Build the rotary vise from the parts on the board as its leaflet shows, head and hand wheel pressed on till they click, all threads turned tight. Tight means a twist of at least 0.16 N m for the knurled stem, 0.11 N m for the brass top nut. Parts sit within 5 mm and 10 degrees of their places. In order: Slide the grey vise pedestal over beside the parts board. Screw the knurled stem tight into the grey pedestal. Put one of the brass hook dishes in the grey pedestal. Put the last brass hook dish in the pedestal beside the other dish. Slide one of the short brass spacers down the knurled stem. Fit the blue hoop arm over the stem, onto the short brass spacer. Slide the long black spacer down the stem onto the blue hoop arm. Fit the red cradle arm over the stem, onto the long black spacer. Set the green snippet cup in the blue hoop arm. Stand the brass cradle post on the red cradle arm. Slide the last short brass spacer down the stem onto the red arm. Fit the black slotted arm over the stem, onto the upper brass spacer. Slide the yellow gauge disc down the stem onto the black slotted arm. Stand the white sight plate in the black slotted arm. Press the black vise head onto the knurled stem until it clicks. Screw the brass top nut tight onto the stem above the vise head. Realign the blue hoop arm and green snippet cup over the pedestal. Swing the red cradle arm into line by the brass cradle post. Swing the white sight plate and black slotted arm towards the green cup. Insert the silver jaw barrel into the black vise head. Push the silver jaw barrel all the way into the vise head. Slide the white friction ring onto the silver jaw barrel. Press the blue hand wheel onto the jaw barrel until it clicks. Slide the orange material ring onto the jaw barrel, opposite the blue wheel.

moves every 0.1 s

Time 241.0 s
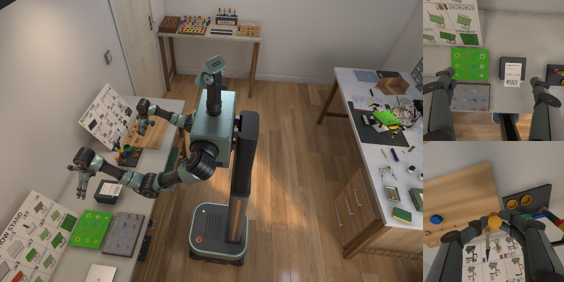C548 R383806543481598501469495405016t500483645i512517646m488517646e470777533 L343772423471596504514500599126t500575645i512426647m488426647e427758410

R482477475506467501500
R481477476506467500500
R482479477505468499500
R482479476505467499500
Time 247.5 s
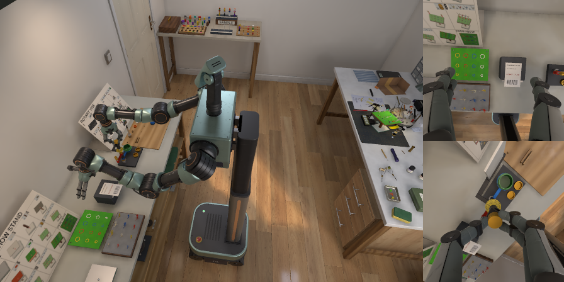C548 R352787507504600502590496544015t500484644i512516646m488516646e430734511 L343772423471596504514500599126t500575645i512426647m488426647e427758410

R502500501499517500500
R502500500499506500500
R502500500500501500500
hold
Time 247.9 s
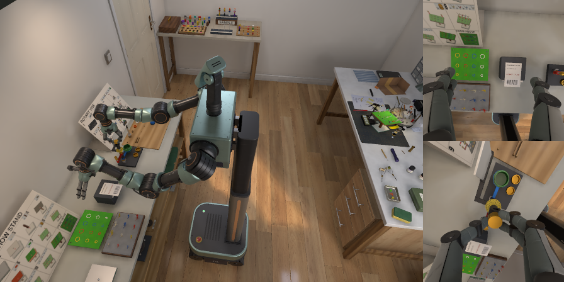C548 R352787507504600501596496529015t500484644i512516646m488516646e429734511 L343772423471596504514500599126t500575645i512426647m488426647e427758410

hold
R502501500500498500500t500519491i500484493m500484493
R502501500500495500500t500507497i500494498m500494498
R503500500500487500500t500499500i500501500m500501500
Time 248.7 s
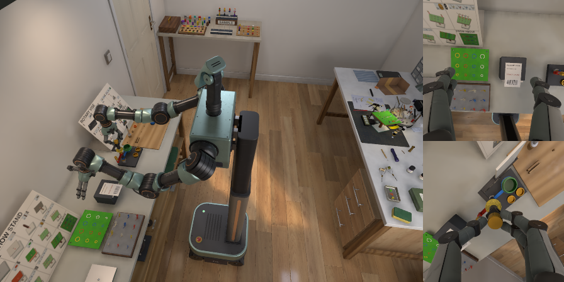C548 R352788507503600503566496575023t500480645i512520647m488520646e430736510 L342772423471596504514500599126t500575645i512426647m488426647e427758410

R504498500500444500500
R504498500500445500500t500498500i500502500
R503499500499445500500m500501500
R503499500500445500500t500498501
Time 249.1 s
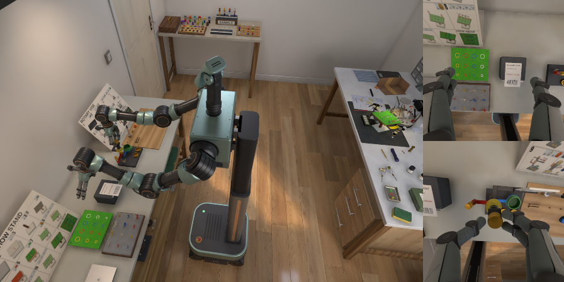C548 R353788506501600503488497599027t500478645i512522647m488522646e432739509 L343772423471596504514500599126t500575645i512426647m488426647e427758410

R503499501500445500500
R503499501500445500500
R503499502500445500500t500499500
R503499502500445500500
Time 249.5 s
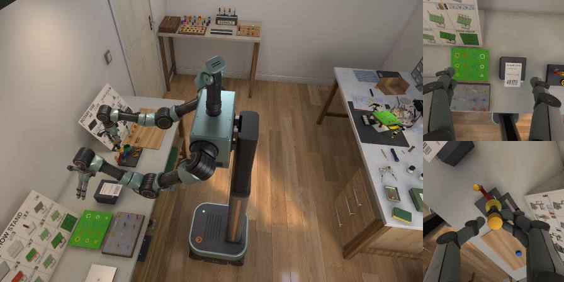C548 R353788507498600503419497559029t500476646i512523647m488522646e434742509 L343772423471596504514500599126t500575645i512426647m488426647e427758410

R502499502500445499500
R502499501500445499500
R502498501499445500500
R502499501499445500500
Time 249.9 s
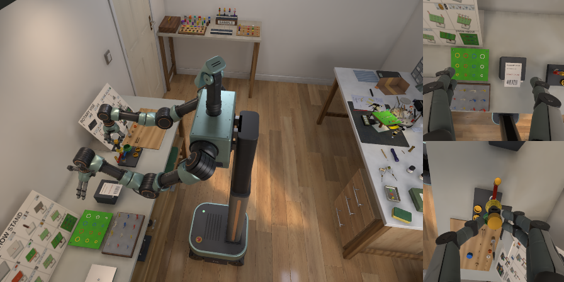C548 R353788507497600500402497480030t500476645i512523647m488522646e434743510 L343772423471596504514500599126t500575645i512426647m488426647e427758410

R501499502500445500500
R501499502500445500500
R501499501500446500500
R501499501500445500500
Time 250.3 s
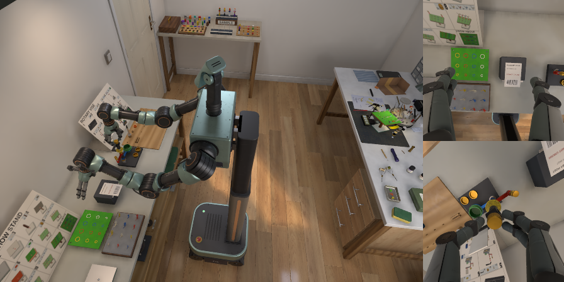C548 R353788508499600498448497415030t500476645i512523647m488522646e433742511 L343772423471596504514500599126t500575645i512426647m488426647e427758410

R501498501500444500500
R501498501499445500500
R501499500499447500500
R501499500500457500500
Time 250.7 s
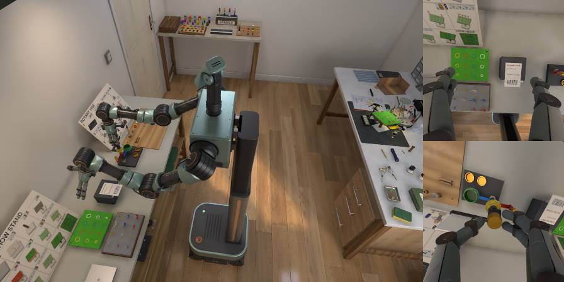C548 R353788508501600497526496404030t500476645i512523647m488522646e431739512 L343772423471596504514500599126t500575645i512426647m488426647e427758410

R501499500500468500500
R502499500500483500500
R502498500
hold
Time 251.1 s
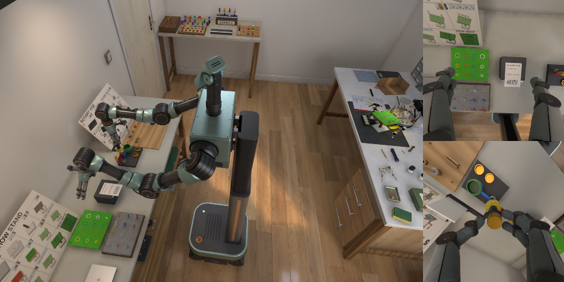C548 R352788508503600497554496416030t500476645i512523647m488522646e431737512 L343772423471596504514500599126t500575645i512426647m488426647e427758410

hold
Rt500504500i500496500m500497500
R502499500500501501500t500505500i500495500m500491500
Rt500505500i500495500m500496500
R502499500500503500500t500505500i500495500m500496500
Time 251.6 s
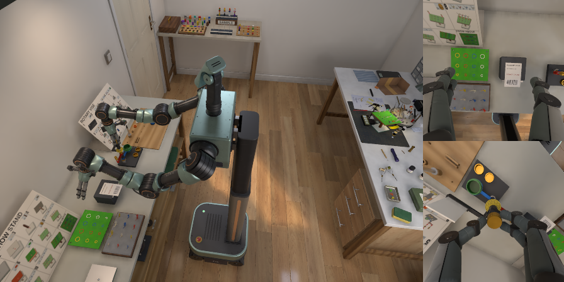C548 R352788508502600497553497415021t500480645i512519647m488518646e431738512 L343772423471596504514500599126t500575645i512426647m488426647e427758410

R502499501500513500500t500505500i500495500m500501500
R503499501500524500500t500506498i500496499m500496499
R503499501500538500500t500516493i500487495m500486495
R503499500500549500500t500526486i500479490m500478490
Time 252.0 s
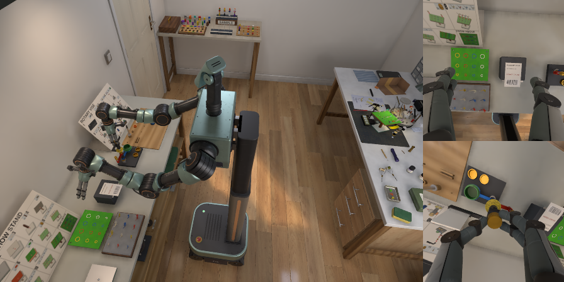C548 R352788508501600497521497402017t500483645i512517647m488517646e432739512 L343772423471596504514500599126t500575645i512426647m488426647e427758410

R504499500500555500500m500479491
R504499500500556500500
R503498499500554500500i500480492
R503498499501555500500t500525487i500479491m500479491
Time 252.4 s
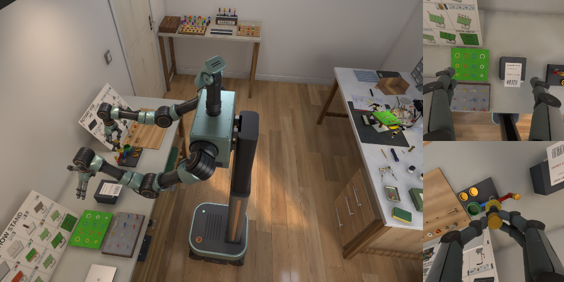C548 R353788508498600497443497418015t500484645i512516646m488516646e433742511 L343772423471596504514500599126t500575645i512426647m488426647e427758410

R503498499501556500500
R503498499500554500500
R503498499500554500500
R502498499500554500500
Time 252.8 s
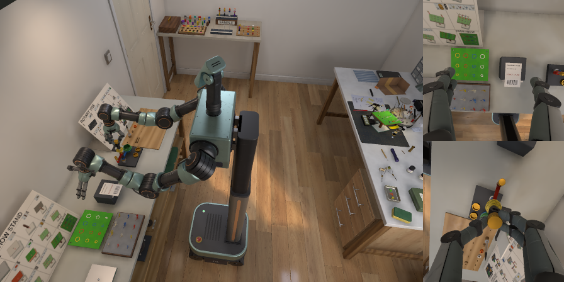C548 R353788507498600500401498486015t500484645i512516646m488516646e434743510 L342772423471596504514500599126t500575645i512426647m488426647e427758410

R502498499501556500500t500523489i500481492m500481493
R502498499501556500500t500525487i500479491m500479491
R501498499500555501500
R501499499500554501500m500479491
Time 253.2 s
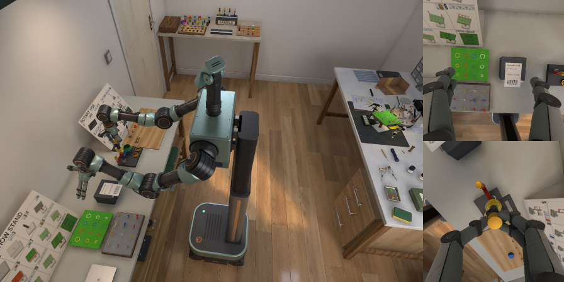C548 R353788507498600503423497564015t500484645i512516646m488516646e433742509 L343772423471596504514500599126t500575645i512426647m488426647e427758410

R501498499500554500500
R501498500500556500500
R501499500500555500500
R501498500500555500500
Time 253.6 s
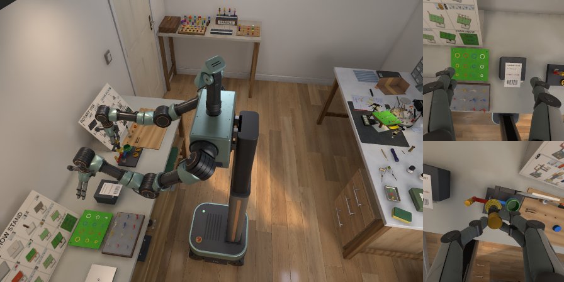C548 R353788507501600504494496600015t500484645i512516646m488516646e432739509 L343772423471596504514500599126t500575645i512426647m488426647e427758410

R501498500500556501500
R501499501500556501500
R501499501500554500500
R502498501500553500500
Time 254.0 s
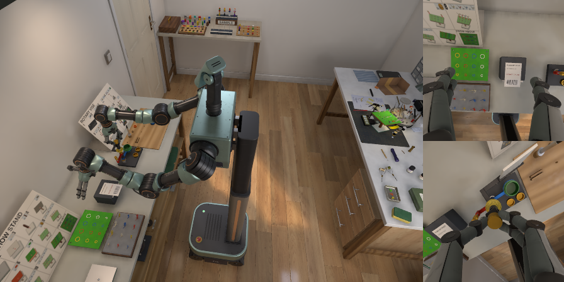C548 R352788507503600502569496572015t500484645i512516646m488516646e430735510 L343772423471596504514500599126t500575645i512426647m488426647e427758410

R502498501500545500500
R502499501500532500500
R502498501500517500500t500522489i500481492m500481492
R502498500500506501500t500517493i500485495m500485495
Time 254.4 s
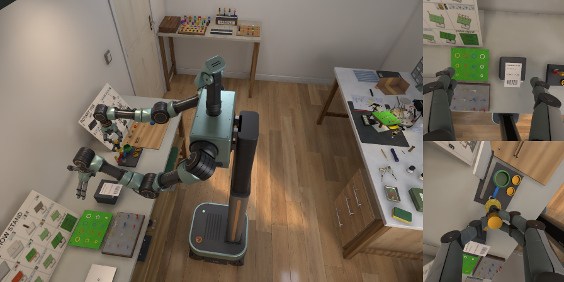C548 R352788507504600501595496531015t500484645i512516646m488516646e430734511 L343772423471596504514500599126t500575645i512426647m488426647e427758410

hold
hold
R502499500500498500500t500513495i500489496m500489496 L503501508501504502500t500496500i500504500m500504500
R502499500500496500500t500505499i500496499m500496499 L504503518503508505500t500488500i500512500m500512500
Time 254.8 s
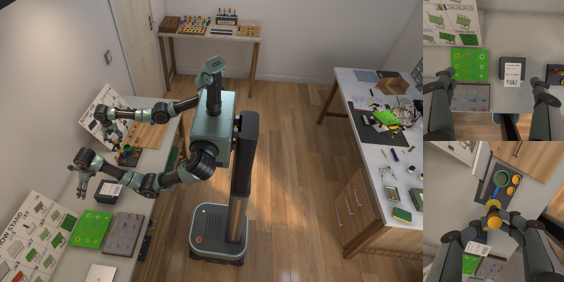C548 R352788507504600501595496531016t500483645i512516647m488516646e430734511 L343772424470595506517499599126t500574646i512427647m488427647e428759411

R503499500500487500500t500499500i500501500m500501500 L506506530505512507500t500488500i500512500m500512500
R503499500500476500500t500498500i500502500m500502500 L508508541507517509500t500490500i500511500m500511500
R503499500500462500500t500497499i500503500m500503500 L510511549509522511500t500493500i500511500m500511500
R503499499500451500500t500497500i500504500m500504500 L510512552512525512500t500494500i500511500m500511500
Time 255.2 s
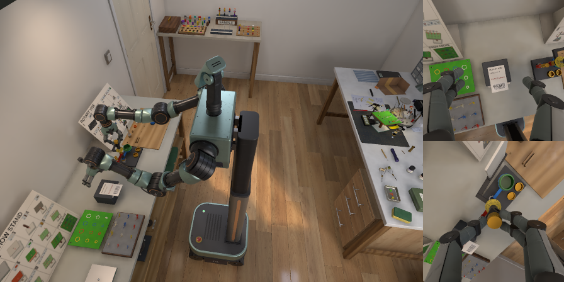C548 R352788507504600502579496561021t500480645i512519647m488518647e430735511 L346776441462589523541494591101t500560646i512442647m488442647e436765417

R503499499500446500500t500496500i500504500m500505500 L510512553514527512500t500495500i500511500m500511500
R503499499499445500500 L509512551516527510500t500494500i500511500m500511500
R504499499499445500500m500502500 L508513551517527508500t500493500i500511500m500511500
R503499500500445500500 L508514552517527507500t500492500i500511500m500511500
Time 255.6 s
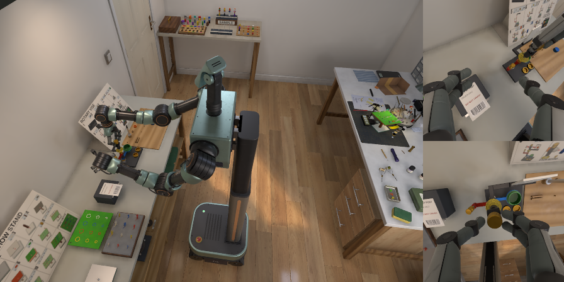C548 R353788506501600503509497600029t500476645i512522647m488523647e431738509 L349782465466575557575484565081t500553646i512456647m488456647e442770419

R503499500500446500500 L507514552517526505500t500491500i500512500m500512500
R503499501500445500500 L507514553517525503500t500491500i500512500m500512500
R503499501500445500500 L506514549515522502500t500491500i500512500m500512500
R503499501500444500500 L504513542512517501500t500491500i500506500m500506500
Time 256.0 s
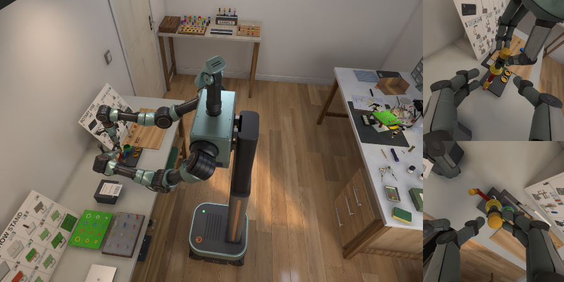C548 R353788507499600503434497575029t500476645i512523647m488523647e433741509 L353788488488557582593477529056t500543646i512469647m488469647e437765422

R503499501500445500500 L502511531508510500500t500489500i500505500m500505500
R503499502500444500500 L502508520504505500500t500488500
R503499502500445499500 L502503509501502500500t500497499i500505499m500505499
R502498501500444499500 Lt500488496i500511497m500511497
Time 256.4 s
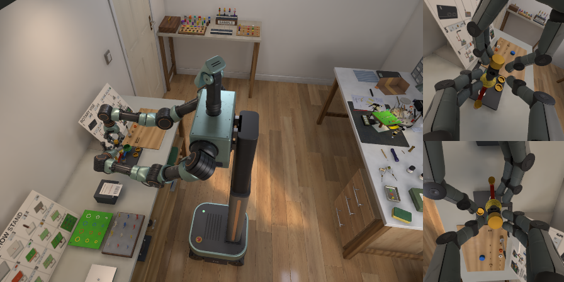C548 R353788507497600501400497501029t500476645i512523647m488523647e434743509 L353792497497550586595475518040t500531646i512474647m488474647e432759425

R501498500499446500500 L502499499500500500500t500496499i500502499m500502499
R501499501499446500500 Lt500489498i500505499m500505499
R501499501500445500500 Lt500501502i500493502m500494502
R501499501500444500500 Lm500495501
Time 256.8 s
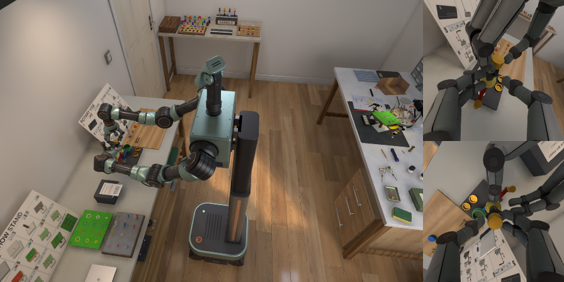C548 R353788508498600498431497428029t500476645i512523647m488523647e433742511 L353792497497550586595475518027t500523644i512479646m488479646e432759425

R501499501500445500500
R501499501500446500500 Li500498500
R501498500500446500500 Lt500501500
R501499499499446500500
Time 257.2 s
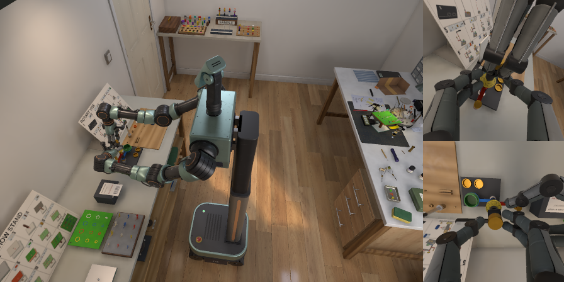C548 R353788508501600497506497400029t500476645i512523647m488523647e432740512 L353792497497550586595475518035t500526646i512474647m488474646e432759425

R501499499499456500500
R501498500500469500500
R501499500500483501500
hold
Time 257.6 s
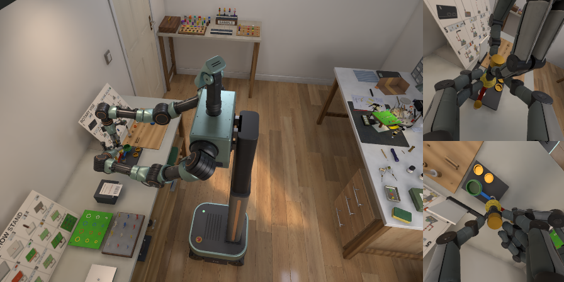C548 R352788508502600497552496415029t500476645i512523647m488523647e431738512 L353792497497550586595475518036t500527646i512474647m488474646e432759425

hold
hold
Rt500505500i500495500m500495500 L501502505
R503498499500501500500 L501505510
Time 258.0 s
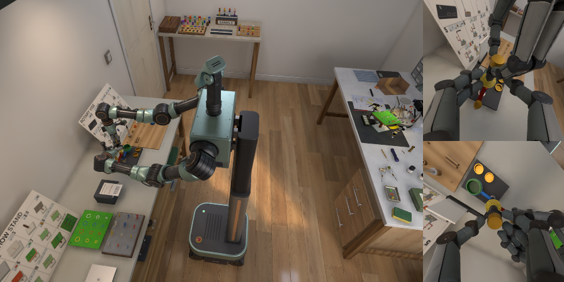C548 R352788508502600497552496415028t500477645i512522647m488522647e431738512 L353792498497550586595475518036t500527646i512474647m488474646e432759425

R502498500500502500500t500505500i500494500m500495500 L501505513
R502499500500504500500t500505500i500494500m500495500 L500505513
R502499500500512500500t500499500m500495500 L500505512
R503499500501523500500t500511496i500491497m500491497 L501505510
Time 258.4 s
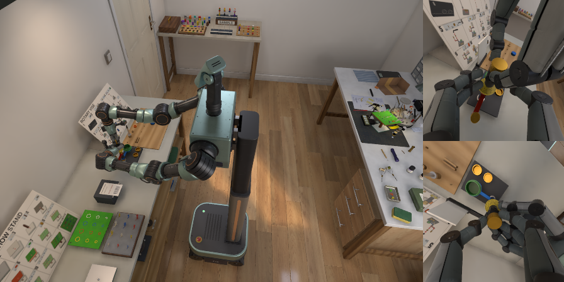C548 R352788508502600497544496410019t500481646i512517647m488518647e431738512 L353795504497550586595475517036t500527646i512474647m488474646e430755428

R503499500501538500500t500522490i500484493m500484493 L502502506
R503499500500549500500t500527486i500482491m500481491
R503499500500553500500t500524488i500484492m500482492
R504498500500554500500i500483493 L502498499
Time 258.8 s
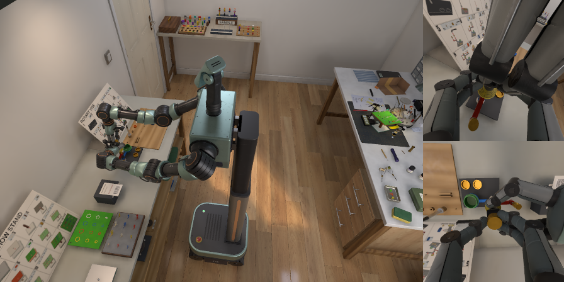C548 R353788508500600497479497402015t500483645i512515646m488516646e432741512 L353796506497550586595475518036t500527646i512474647m488474646e429754429

R504498499500555500500i500482493m500481492
R503498499500556500500t500524488i500481492m500480491
R503498499501556500500
R503498499501555500500
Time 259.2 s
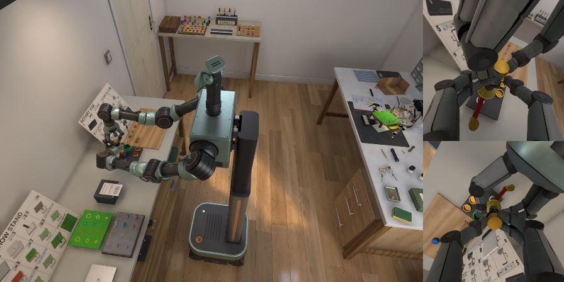C548 R353788507498600499414497449015t500483645i512515646m488516646e434743510 L353796506497550586595475518036t500527646i512474647m488474646e429754429

R503498499500555500500
R503498499500554500500
R502498499500555500500
R502498498500556500500t500522490i500483493m500482493
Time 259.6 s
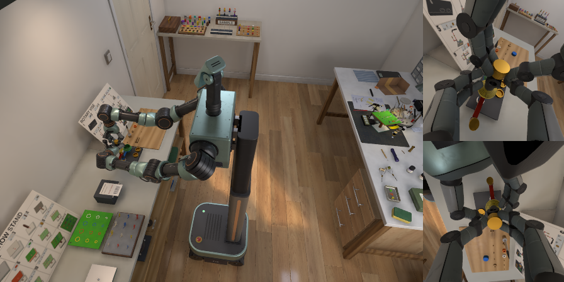C548 R353788507498600501404498528015t500483645i512515646m488516646e434743509 L353796505497550586595475518036t500527646i512474647m488474646e430754429

R502498498501556500500t500524488i500481492m500480492
R502499499501554500500
R501499499500554501500
R501498499500555501500
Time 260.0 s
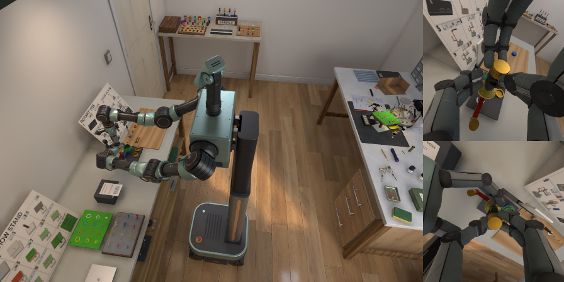C548 R353788507499600504455497589015t500483645i512515646m488516646e433741509 L353796505497550586595475518036t500527646i512474647m488474646e430754429

R501498499500556500500t500522490i500483493m500482492
R501499500500554500500t500524488i500481492m500480491
R501499500500555500500
R501498500500554500500t500524489
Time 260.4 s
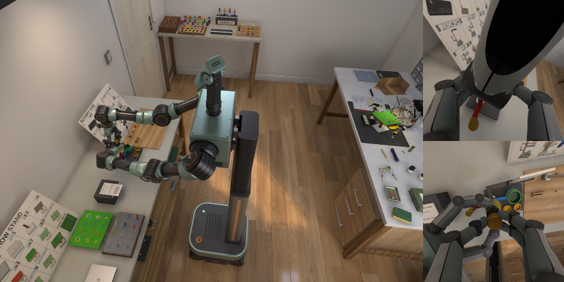C548 R352788507502600503536496593015t500483645i512515646m488516646e431737510 L353796506497550586595475518036t500527646i512474647m488474646e429754429

R501498500500554500500
R501499500500553501500
R502498500501544501500
R502498500500532500500
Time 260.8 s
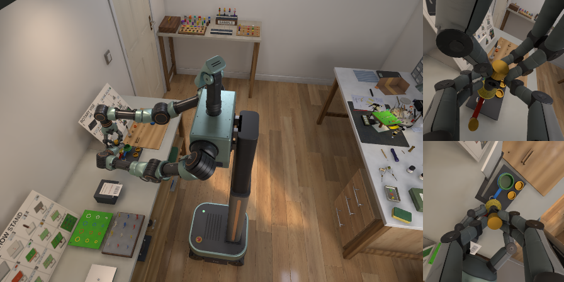C548 R352788507504600501590496544015t500483645i512515646m488516646e430735511 L353796506497550586595475518036t500527646i512474647m488474646e429754429

R502499500500517500500t500521491i500484494m500482493
Rt500516494i500488496m500486495
R503498500500501500500
hold
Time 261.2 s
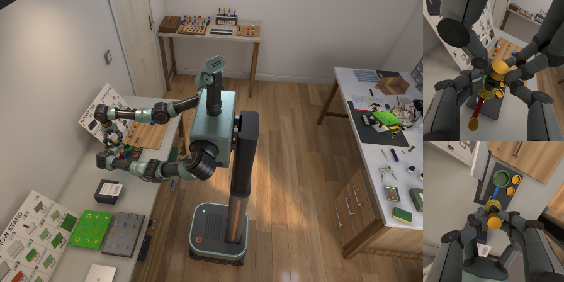C548 R352788507504600501595496530016t500483645i512515646m488516646e430735511 L353796505497550586595475518036t500527646i512474647m488474646e429754429

R502499500t500512495i500491496m500490496 Lt500495500i500504500m500504500
R502499500500499500500t500504499i500497499m500496499 Lt500488500i500512500m500512500
R502499500500496500500t500499500i500501500m500501500 Lt500492498i500506499m500505499
R503499499500487500500t500498500i500502500m500502500 Lt500497500i500502500m500502500
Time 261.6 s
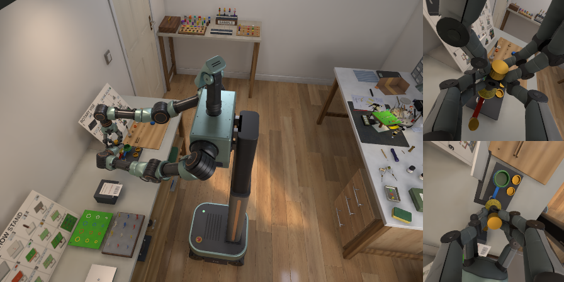C548 R352788507504600501595496532018t500482646i512516647m488517647e430734511 L353796505497550586595475518023t500520646i512481647m488480647e429754429

R503499499500476500500t500497500i500503500m500503500 Lt500495498i500503499m500504499
R503499499500462500500t500496500i500504500m500504500 Lt500483494i500512496m500513496
R503499499500452500500t500495500i500505500m500505500 Lt500473487i500521492m500522492
R503499499500447500500t500497500 Lt500469483i500523490m500525489
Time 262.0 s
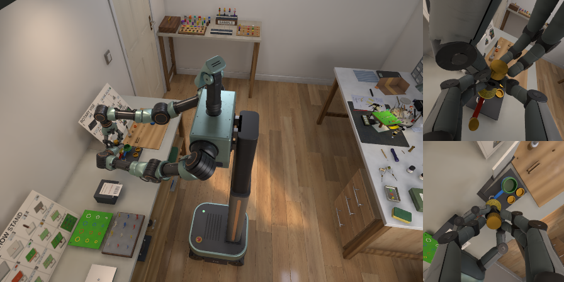C548 R352788507503600502566496575027t500477646i512520647m488521647e430735510 L353796505497550586595475518019t500518645i512482646m488481646e429754429

R504498499500445500500m500502500 Lt500470484i500523490
R504498499499446500500 Li500523490m500524490
R504499499499446500500 L502498499501500500500t500471485
R503499499500446500500
